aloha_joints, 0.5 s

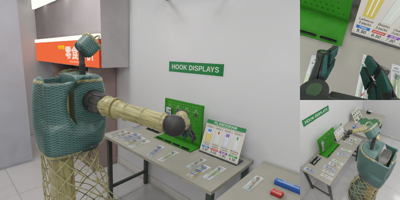R joints 77 73 91 117 60 59 47, 726 -394 163, 50 5 -87, 9 -100 0, 65. Torso joints 694. Base. Camera -499 -1481 798, 59 78 -21, 80 -60 2
[1.347, 1.282, 1.581, 2.046, 1.045, 1.033, 0.814, 0.58, 0.694, 0.000, 0.000, 0.000]

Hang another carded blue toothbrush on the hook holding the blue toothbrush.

[1.327, 1.311, 1.578, 1.788, 1.374, 1.189, 0.417, 0.58, 0.695, 0.000, 0.000, 0.000]
